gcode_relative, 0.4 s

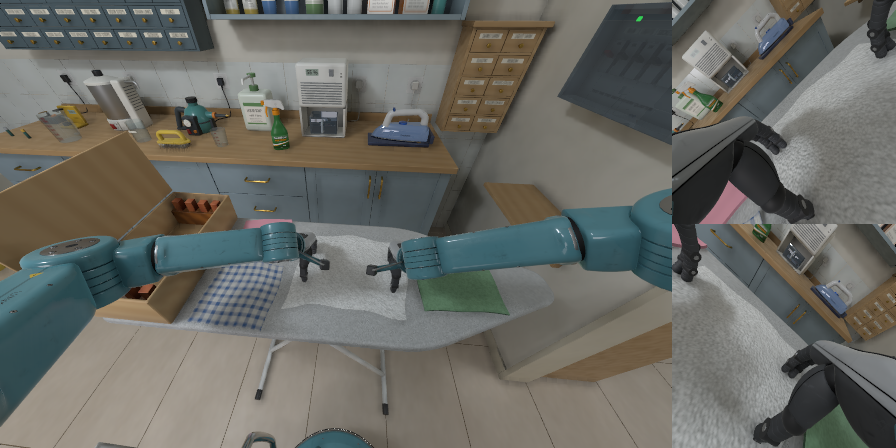R 504 -108 894, 0 0 -100, 100 -4 0, 80, tips 15 0 125, 21 94 126, 4 94 125. L 512 123 894, 0 0 -100, -100 3 0, 80, tips 15 1 124, 21 -94 126, 4 -94 125. Base. Head 6 43. Camera 140 8 1398, 73 7 -68, 10 -99 0

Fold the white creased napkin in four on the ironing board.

T1 G91 G1 X0.0 Y0.0 Z0.0 A0.0 B0.0 C0.0 S73.7
T1 M100 (thumb) -0.1 4.5 0.1
T1 M100 (index) 0.0 -1.6 0.0
T1 M100 (middle) 0.0 -3.2 -0.3
T2 G91 G1 X0.0 Y0.0 Z0.0 A0.0 B0.0 C0.0 S75.7
T2 M100 (thumb) 0.0 -2.0 0.2
T2 M100 (index) 0.1 1.6 0.0
T2 M100 (middle) 0.0 1.1 -0.3
